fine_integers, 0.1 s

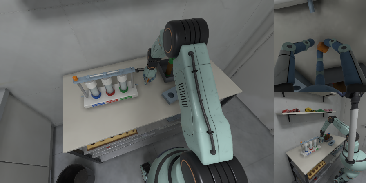R 574 -78 43, 11 6 -99, 72 -69 3, 26, tips 0 -25 146, 17 9 150, -16 8 149. Base. Head -19 55. Camera 38 186 747, 54 -19 -82, -33 -95 0
57410,-7835,4277,-28683,-12287,-1925,2553,0,-2484,14632,1735,898,14966,-1610,787,14872,0,0,0,-3330,9608

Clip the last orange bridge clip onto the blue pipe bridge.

57503,-7851,4605,-29308,-8721,-3662,1056,0,-2480,14634,1320,858,14852,-1284,765,14762,-4,-5,1,-3327,9602
